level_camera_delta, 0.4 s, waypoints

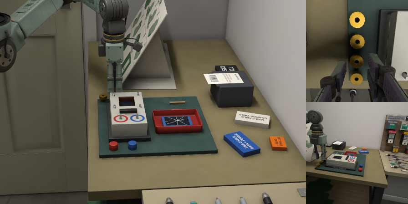R -103 697 1431, 0 100 0, 11 0 -99, 33. Camera 767, 1 47 88, 100 -2 0

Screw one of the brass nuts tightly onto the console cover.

R500521500500500500500
